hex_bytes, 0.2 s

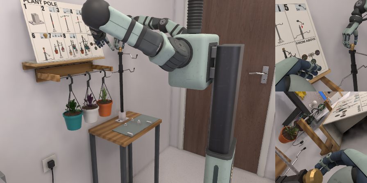R -122 66 1436, 0 99 12, -72 8 -69, 35, tips 12 15 104, 20 63 105, 6 63 105, -8 34 55. L -161 44 1098, 39 72 58, 63 24 -73, 81, tips 13 10 103, 18 -89 104, 3 -89 105, -11 -90 102. Base. Camera 1333, 0 26 97, 100 1 0

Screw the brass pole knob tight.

7F481B804800800800900800800800800800800800800800800800800800800800800800800000800800800800800800800800800800800800800800800
